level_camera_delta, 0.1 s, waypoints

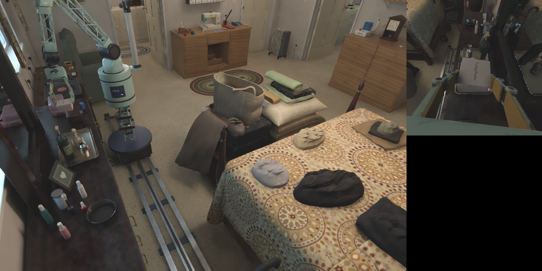R -991 851 1492, 28 75 -60, -92 2 -40, 93. Base. Camera 1135, 0 61 79, 100 0 0

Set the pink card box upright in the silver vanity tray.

R510600480500502502498 B500500500
